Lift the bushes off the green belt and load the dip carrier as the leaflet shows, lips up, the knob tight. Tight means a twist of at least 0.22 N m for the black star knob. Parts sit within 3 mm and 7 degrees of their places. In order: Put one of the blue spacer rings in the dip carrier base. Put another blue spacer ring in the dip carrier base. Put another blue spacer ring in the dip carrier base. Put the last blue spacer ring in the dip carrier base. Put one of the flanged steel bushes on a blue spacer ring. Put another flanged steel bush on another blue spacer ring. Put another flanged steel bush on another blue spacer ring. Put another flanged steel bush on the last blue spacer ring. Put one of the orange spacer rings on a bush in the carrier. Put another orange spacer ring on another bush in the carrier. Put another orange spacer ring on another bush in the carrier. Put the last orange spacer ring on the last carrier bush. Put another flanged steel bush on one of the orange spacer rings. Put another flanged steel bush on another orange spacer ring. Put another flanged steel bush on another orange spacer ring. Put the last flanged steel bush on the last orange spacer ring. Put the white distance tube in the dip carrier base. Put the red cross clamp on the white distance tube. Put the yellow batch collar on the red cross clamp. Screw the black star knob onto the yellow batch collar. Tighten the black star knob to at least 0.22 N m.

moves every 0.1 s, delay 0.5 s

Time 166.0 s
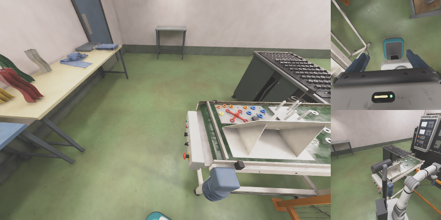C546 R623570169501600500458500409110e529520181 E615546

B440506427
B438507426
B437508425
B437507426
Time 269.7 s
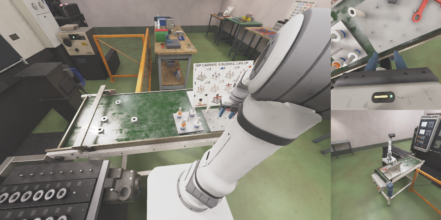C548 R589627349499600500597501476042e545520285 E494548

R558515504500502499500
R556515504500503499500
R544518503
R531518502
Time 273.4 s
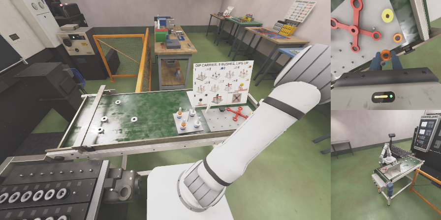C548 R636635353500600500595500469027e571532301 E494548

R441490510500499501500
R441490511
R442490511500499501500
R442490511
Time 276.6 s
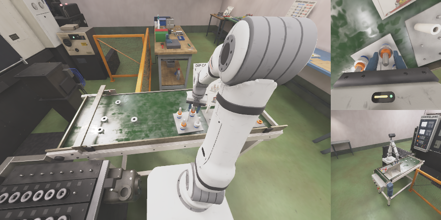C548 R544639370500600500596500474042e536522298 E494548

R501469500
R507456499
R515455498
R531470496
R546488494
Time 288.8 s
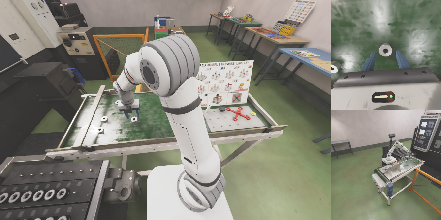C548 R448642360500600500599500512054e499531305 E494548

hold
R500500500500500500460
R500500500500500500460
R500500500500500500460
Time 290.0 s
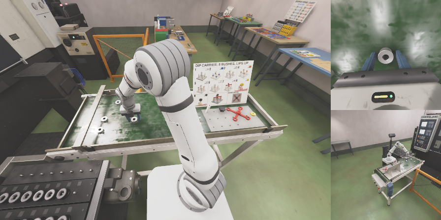C548 R448650360500600500599500512049e497533308 E494548

R500480500
R500469500
R500465499
R500472499
R500485500
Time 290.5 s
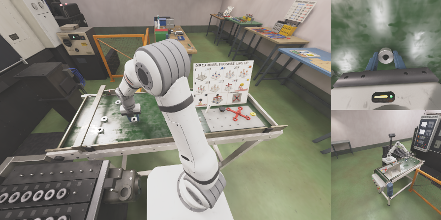C548 R448650360500600500599500512039e497533307 E494548

hold
hold
hold
R514496501
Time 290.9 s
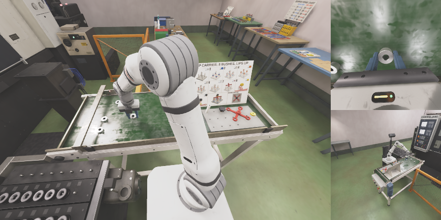C548 R448638360500600500599500512039e501529303 E494548

R528492503
R542488504
R548487504
R552487504
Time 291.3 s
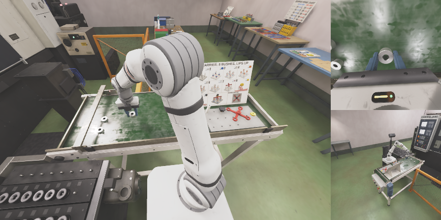C548 R448636360500600500599500512039e502529302 E494548

R553486505
R553486505500501500500
R552486505
R552487505
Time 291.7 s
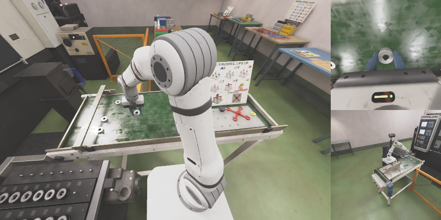C548 R460633361500600500599500512039e510525299 E494548

R552486505
R552486505
R552486505
R552488505
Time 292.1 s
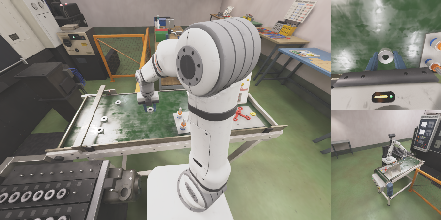C548 R481628363499600500599501511039e521521292 E494548

R550491505
R540499504500501499500
R528506502
R514507501
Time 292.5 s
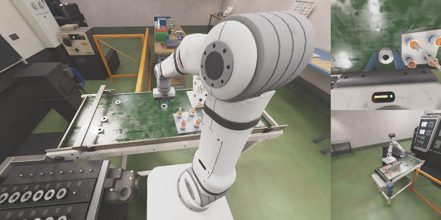C548 R502623365499600500599501511039e528520287 E494548

hold
hold
hold
R500505500
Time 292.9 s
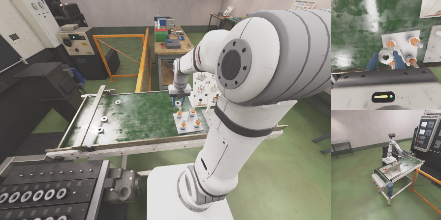C548 R520621367500600500599500511039e531519285 E494548

R500512501
R500518500
R500521500
R500523499
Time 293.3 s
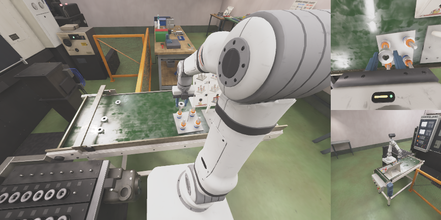C548 R522622367500600500599500510039e531519286 E494548

R500523499500500500515
R500515500
hold
hold
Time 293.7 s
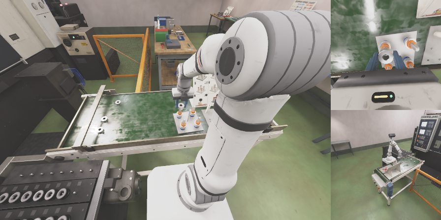C548 R522627367500600500599500510039e531520289 E494548

hold
hold
R500485500
R497470501
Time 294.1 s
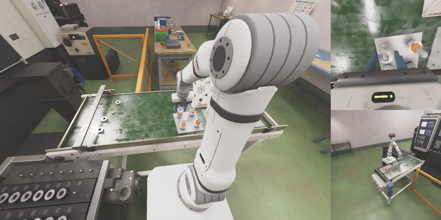C548 R522635367500600500599500510053e530521293 E494548

R483466505
R467474509
R453489514
R448500516
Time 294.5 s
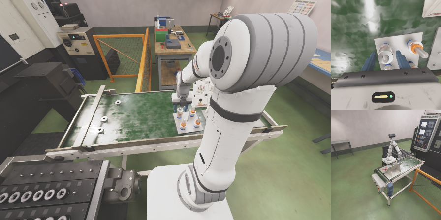C548 R522635367500600500599500510054e530521292 E494548

R446506516
R445508516
R445509516500499501500
R445509516
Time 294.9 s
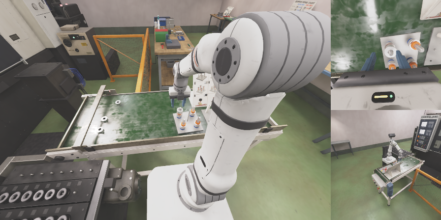C548 R516624369500600501599500510054e529520289 E494548

R445509517
R445509516
R446509516
R446508516
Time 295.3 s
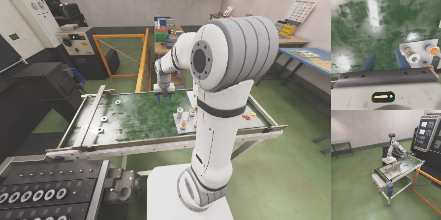C548 R492625376501600500599499510054e520524301 E494548

R446508516
R445509516
R445509516500499500500
R446509516
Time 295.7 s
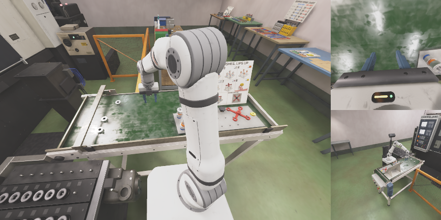C548 R470628383500600500599500511054e509530311 E494548

R446508516
R446508516
R446509516
R449510516
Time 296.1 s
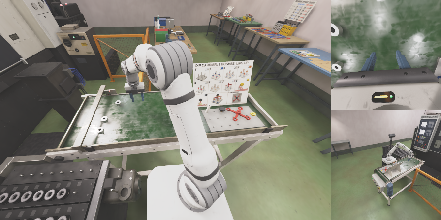C548 R447632389500600500599500511054e495540320 E494548

R460513512
R472514508
R486510504501500501500
hold
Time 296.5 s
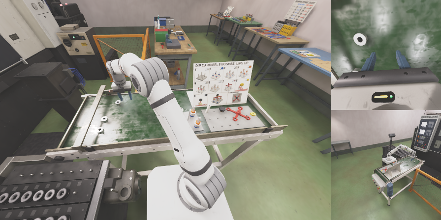C548 R426635396501600499599499512054e481556328 E494548

hold
hold
hold
R500510500
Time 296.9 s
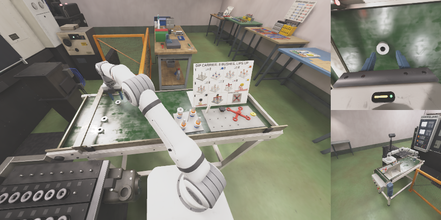C548 R411640400500600499599500512054e473569333 E494548

R500520499
R500525499
R500519500
R500511500
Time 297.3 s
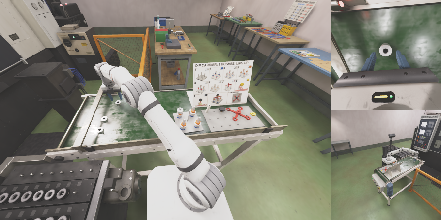C548 R410640400500600500599500512054e473569333 E494548

R500504500
hold
R500499499500500500460
R500499500500500500460
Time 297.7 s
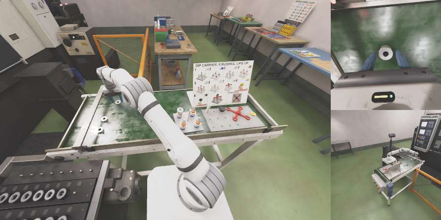C548 R410648400500600500599500512054e472571334 E494548

R500499500500500500460
R500500500500500500460
R500500500500500500460
hold
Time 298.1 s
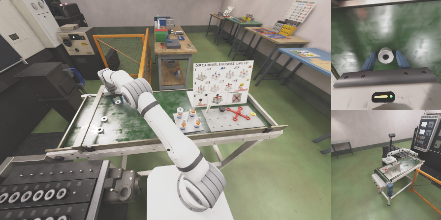C548 R410650400500600500599500512054e472571334 E494548

R500498500
R500487500
R500473500
R500464500
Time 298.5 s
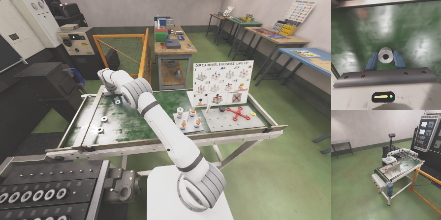C548 R410650400500600500599500512040e472571334 E494548

R501466499
R500478500
hold
hold
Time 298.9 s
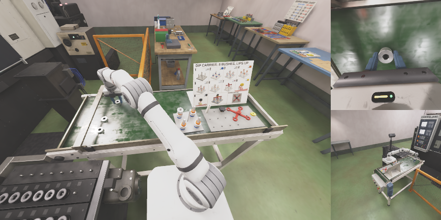C548 R410645400500600500599500512040e473570333 E494548

hold
hold
R514497493
R529495486
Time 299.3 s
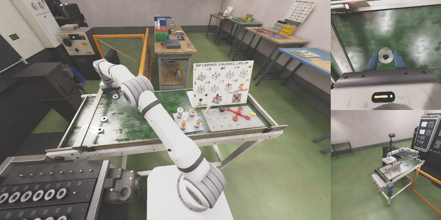C548 R410636400500600500599500512040e473568333 E494548

R543491479
R549490476
R551491475
R552491475
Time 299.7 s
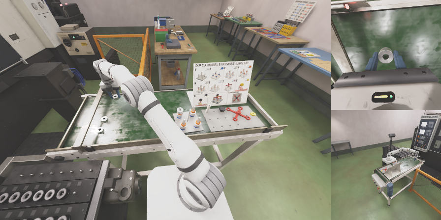C548 R412636399500600500599500512040e475566332 E494548

R553490475500499499500
R552491475
R552491475
R551491475499500500500
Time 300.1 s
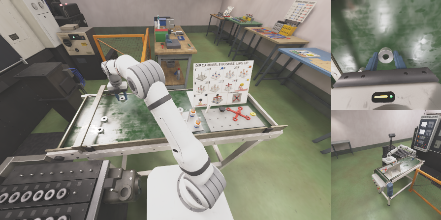C548 R427634392499600500599501512040e484551325 E494548

R552491476
R552491476
R551491475
R551491475
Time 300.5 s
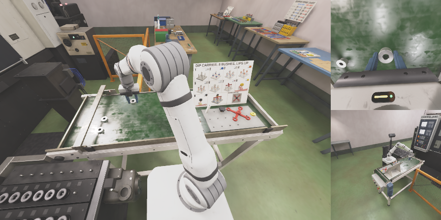C548 R451630381500600501599500513040e501533312 E494548

R551491476
R552491476500499499500
R552491476
R552491476
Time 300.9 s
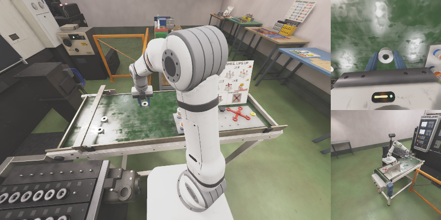C548 R472627371499600500599501513040e514525300 E494548

R551491476
R551491476
R551491476
R549493477
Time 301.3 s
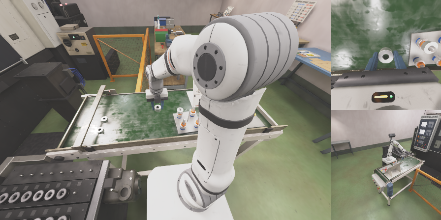C548 R493624361500600501599500514040e525520286 E494548

R539500482
R528507488
R515506495
R505502499
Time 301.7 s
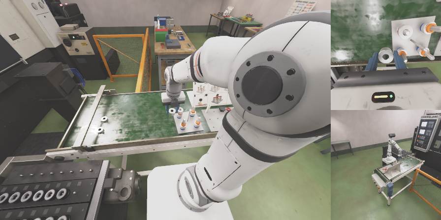C548 R513621351499600501599500514040e532518271 E494548

R500499500
hold
hold
hold
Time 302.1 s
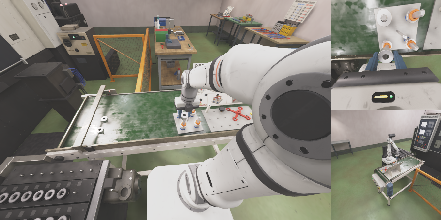C548 R526622345500600501599500514040e533518264 E494548

R500505500
R500512500
R500518500
R500520500
R500522499
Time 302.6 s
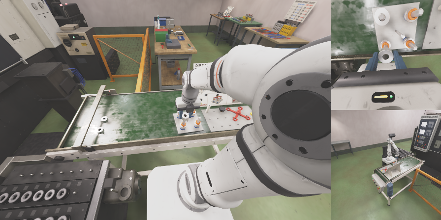C548 R526622345500600501599500514040e533518264 E494548

R500522499499500500515
R500514500499500500513
hold
hold
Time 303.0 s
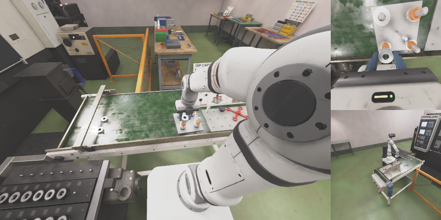C548 R526629345500600500599500514040e533518268 E494548

hold
hold
hold
hold
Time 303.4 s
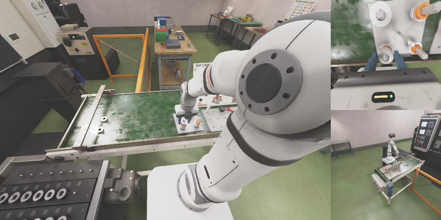C548 R526635345500600499599500514053e532518273 E494548

R500485500
R496471500500499500500
R482466502501496500500
R466474504500493500500
R452488507500491500500
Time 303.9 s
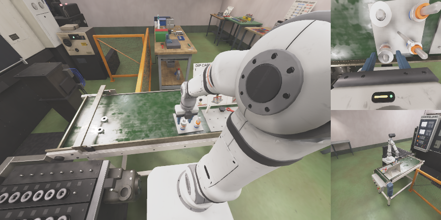C548 R526635345500600500599500514053e532518273 E494548

R446499507499490500500
R444506507500490501500
R444508508500490501500
R444508508500489501500
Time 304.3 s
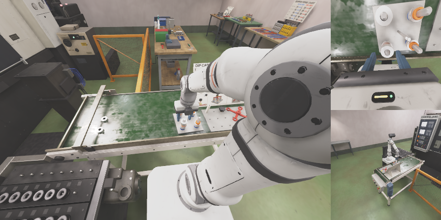C548 R521624346500600501598500517053e533518267 E494548

R443508507500489501500
R443509507500489501500
R444509507500489501500
R444509508500489501500
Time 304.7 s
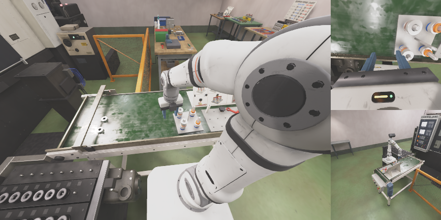C548 R500624348501600500595499530053e530518276 E494548

R444508508500490501500
R443508507500490500500
R443508507500489500500
R443509507500489501500
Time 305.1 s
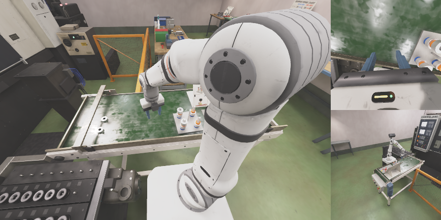C548 R477627351501600500589499545053e520520287 E494548

R444509508500489501500
R444509508500489501500
R444509507500490501500
R444508507500490501500
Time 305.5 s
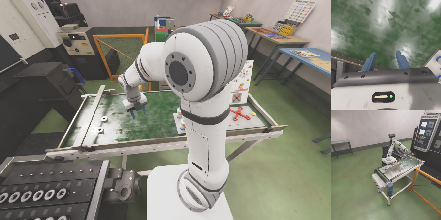C548 R454629354501600500582499557053e507525296 E494548

R444508507500489501500
R444508507500489500500
R447510507500490500500
R458512506500492501500
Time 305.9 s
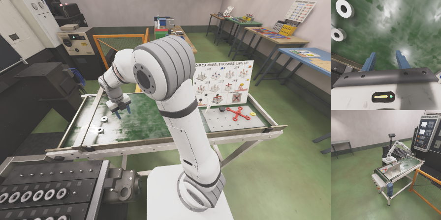C548 R432633357500600500572500569053e492533303 E494548

R472514504500495501500
R487510502
R495504500
hold
